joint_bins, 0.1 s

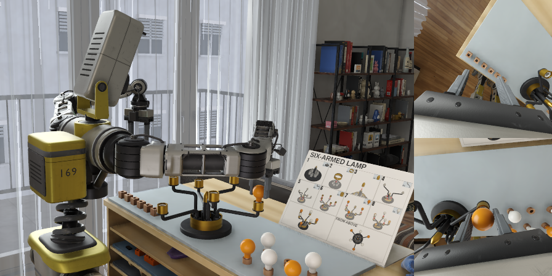R joints 88 38 -81 79 89 -97 32, 522 -210 168, -1 2 -100, 18 -98 -2, 44. L joints 117 71 -98 106 -77 105 -118, 391 349 267, 0 1 -100, 43 -90 0, 60. Torso joints 443. Base. Camera -500 -1215 613, 61 77 -18, 79 -62 3

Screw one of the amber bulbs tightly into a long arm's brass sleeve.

131 127 124 127 130 129 171 96 128 128 128 128 128 128 128 139 128 128 128 128
